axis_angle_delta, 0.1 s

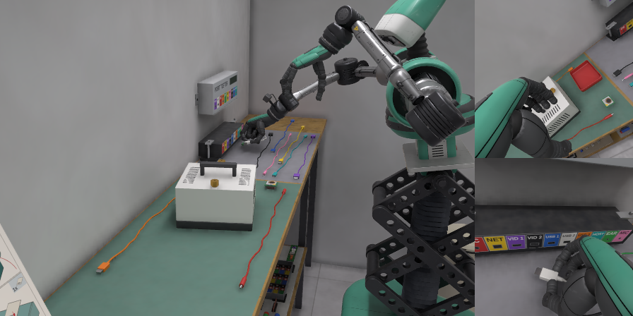R 628 -111 28, 21 40 -89, 88 -48 0, 4, tips 18 33 106, 18 60 108, 7 44 66, -10 42 59, -22 41 53. L 373 332 308, 0 0 -100, -100 0 0, 61, tips 15 -9 125, 21 -85 126, 4 -85 125, -12 -86 122, -27 -87 110. Base. Camera 218 1621 538, 24 -92 -30, -97 -26 1

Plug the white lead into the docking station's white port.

right position: -0.2 -0.5 1.9; rotation: 0.00 0.00 -1.00 7.3; gripper: 0.0; thumb: 0.0 0.4 -0.1; index: 0.1 -0.4 -0.2; middle: 0.0 0.0 -0.2; ring: 0.0 0.1 -0.2; little: 0.0 0.1 -0.2
left position: 0.0 0.0 0.0; gripper: 6.1; thumb: 0.0 0.0 0.0; index: 0.0 0.1 0.0; middle: 0.0 0.0 0.0; ring: 0.0 0.0 0.0; little: 0.0 0.0 0.0
base: 0.0 0.0 0.0
